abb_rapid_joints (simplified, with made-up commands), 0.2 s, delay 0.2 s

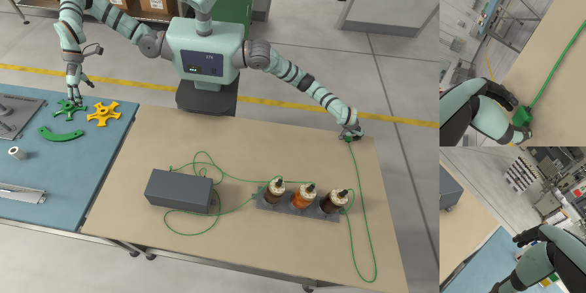R joints 23 126 -1 116 128 -67 52, 419 -359 317, 0 0 -100, 100 0 0, 81, tips 13 -10 103, 18 89 104, 3 90 105. L joints -13 54 39 91 57 -119 96, 204 734 22, -21 0 -98, 4 -100 -1, 37, tips 13 -14 105, 18 -64 105, 4 -64 105. Torso joints 262. Base. Camera 936 216 916, -54 -8 -84, -17 99 1
T_ROB_R: MoveAbsJ [23.4,125.8,-0.8,116.1,128.1,-67.1,51.6], v10, fine, tool0;
T_ROB_R: g_MoveTo 80.6;
T_ROB_R: Set_thumb [12.6,-10.3,103.3];
T_ROB_R: Set_index [17.8,89.0,104.3];
T_ROB_R: Set_middle [3.4,89.6,105.3];
T_ROB_L: MoveAbsJ [-13.5,53.9,39.5,91.0,57.4,-118.9,95.5], v10, fine, tool0;
T_ROB_L: g_MoveTo 37.4;
T_ROB_L: Set_thumb [12.7,-14.4,104.8];
T_ROB_L: Set_index [17.8,-64.4,105.3];
T_ROB_L: Set_middle [3.5,-64.3,105.4];
Set_torso [261.8];
Set_base [0.0,0.0,0.0];

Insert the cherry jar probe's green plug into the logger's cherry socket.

T_ROB_R: MoveAbsJ [23.3,125.8,-0.7,116.1,128.1,-67.1,51.6], v10, fine, tool0;
T_ROB_L: MoveAbsJ [-12.1,53.9,37.9,88.6,56.1,-117.7,96.0], v50, fine, tool0;
T_ROB_L: g_MoveTo 37.6;
T_ROB_L: Set_thumb [12.7,-14.5,104.8];
T_ROB_L: Set_middle [3.7,-65.0,105.1];
